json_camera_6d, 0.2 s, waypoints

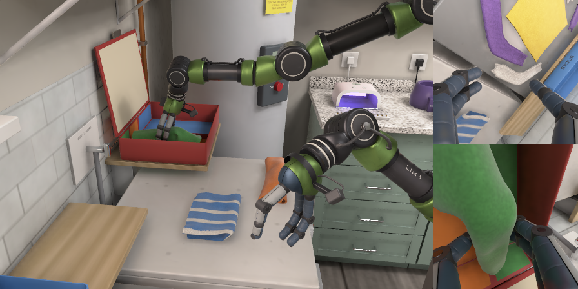R -179 -19 1262, -32 94 8, -10 5 -99, 25, tips 0 -40 145, 12 1 146, -12 3 147. L 104 160 686, -41 90 14, -74 -23 -63, 69, tips 0 43 145, 12 -42 147, -12 -43 147. Base. Camera 628, 1 -91 -42
{"right": {"position": [-0.179, -0.019, 1.262], "rotation": [0.941, 0.330, -0.077, -0.099, 0.052, -0.994], "gripper": 0.025, "thumb": [0.000, -0.040, 0.145], "index": [0.012, 0.001, 0.146], "middle": [-0.012, 0.003, 0.147]}, "left": {"position": [0.104, 0.160, 0.686], "rotation": [0.540, 0.357, -0.762, -0.738, -0.235, -0.633], "gripper": 0.069, "thumb": [0.000, 0.043, 0.145], "index": [0.012, -0.042, 0.147], "middle": [-0.012, -0.043, 0.147]}, "base": [0.000, 0.000, 0.000]}

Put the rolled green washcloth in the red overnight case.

{"right": {"position": [-0.180, -0.010, 1.259], "rotation": [0.939, 0.334, -0.075, -0.097, 0.050, -0.994], "gripper": 0.010, "thumb": [0.000, -0.032, 0.144], "index": [0.012, -0.004, 0.144], "middle": [-0.012, -0.002, 0.145]}, "left": {"position": [0.104, 0.160, 0.686], "rotation": [0.540, 0.358, -0.762, -0.738, -0.235, -0.633], "gripper": 0.069, "thumb": [0.000, 0.043, 0.145], "index": [0.012, -0.043, 0.147], "middle": [-0.012, -0.043, 0.147]}, "base": [0.000, 0.000, 0.000]}
